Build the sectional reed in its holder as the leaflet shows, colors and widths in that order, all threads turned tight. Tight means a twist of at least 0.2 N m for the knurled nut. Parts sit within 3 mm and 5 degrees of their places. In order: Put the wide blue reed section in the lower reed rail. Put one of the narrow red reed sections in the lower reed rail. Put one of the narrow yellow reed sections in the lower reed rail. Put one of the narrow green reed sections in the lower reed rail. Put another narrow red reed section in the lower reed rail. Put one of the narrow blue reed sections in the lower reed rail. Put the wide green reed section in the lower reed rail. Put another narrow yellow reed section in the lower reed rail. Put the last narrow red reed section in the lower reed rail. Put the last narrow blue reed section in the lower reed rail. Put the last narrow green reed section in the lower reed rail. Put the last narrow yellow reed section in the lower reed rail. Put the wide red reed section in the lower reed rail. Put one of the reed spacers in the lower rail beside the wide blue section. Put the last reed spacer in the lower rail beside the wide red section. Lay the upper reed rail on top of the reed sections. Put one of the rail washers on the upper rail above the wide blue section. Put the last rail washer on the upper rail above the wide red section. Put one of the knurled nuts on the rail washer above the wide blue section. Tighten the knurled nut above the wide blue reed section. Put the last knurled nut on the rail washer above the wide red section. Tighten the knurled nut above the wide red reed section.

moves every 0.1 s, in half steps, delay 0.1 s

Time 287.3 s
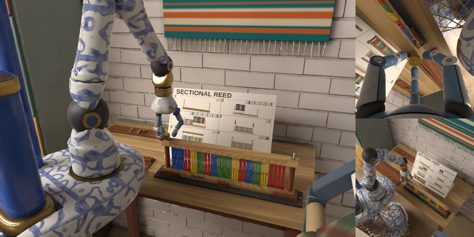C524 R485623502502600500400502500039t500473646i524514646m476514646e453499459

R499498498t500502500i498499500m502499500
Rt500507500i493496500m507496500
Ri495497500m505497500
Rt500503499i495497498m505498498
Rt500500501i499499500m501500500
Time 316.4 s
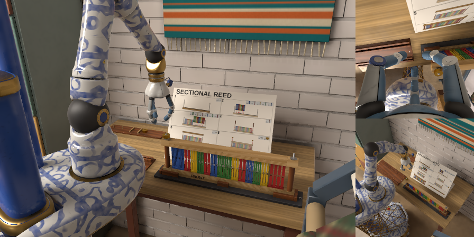C524 R476618529499600500555500416039t500473646i524514646m476514646e450502474

R468546594503428501500
R467550592503430501500
R466552590503430501500
R467552592504430500500e525558570
R469552591504430500500
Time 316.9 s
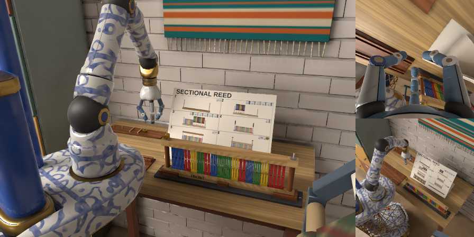C524 R467630555499600499595501470039t500473646i524514646m476514646e456514495

R468552589503432501500
R466552590503432501500
R469552591504432500500
R471550586504434500500
R473546576503442501500
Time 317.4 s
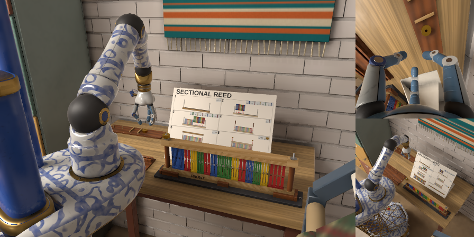C524 R458644580499600499594501535039t500473646i524514646m476514646e460534514

R483538549503462501500
R493530523502482499500
R499516507502494499500
R501506502
hold
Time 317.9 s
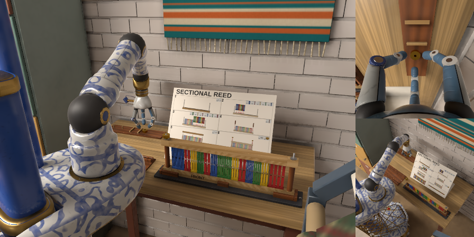C524 R453653592499600499579501562039t500473646i524514646m476514646e459549522

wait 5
R500500500
hold
hold
R503512501
R503526501502498499500
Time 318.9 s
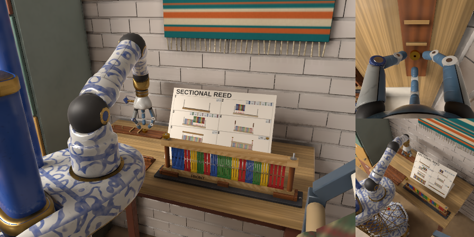C524 R453654592499600500579501562039t500473646i524514646m476514646e459549522

R503530501
R499524498
R499514498
R500504500
hold
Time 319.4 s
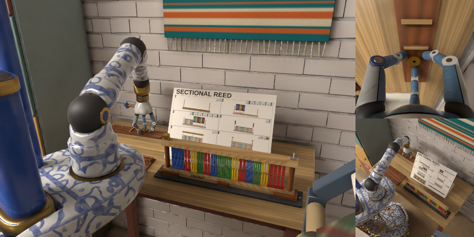C524 R454660592499600501578500562039t500473646i524514646m476514646e459552524

hold
Rt500502500i499499500m502499500
Rt500507500i494496500m507496500
Ri495497500m505497500
Rt500503499i495497498m505497498
Rt500501500i499500500m501499500
Rt500504501i497499501m503498501
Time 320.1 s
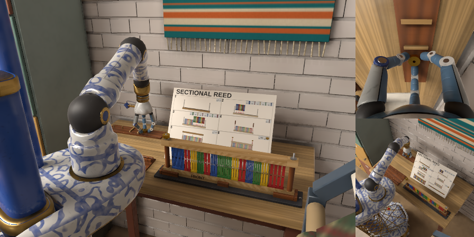C524 R454660592499600501578500562027t500478646i519511646m481511646e459552524

Rt500503501m502499501
Rt500499500i497498500m504498500
Rt500503499m503498499
Rt500507497i494496496m507496496
Rt500510496i489494494m511494494
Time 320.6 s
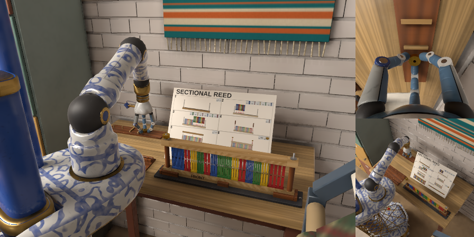C524 R454660592499600501578500562024t500479647i517510647m483510647e459552524

Rt500509496m512493494
Rm511494495
hold
hold
R500486500
R500470496
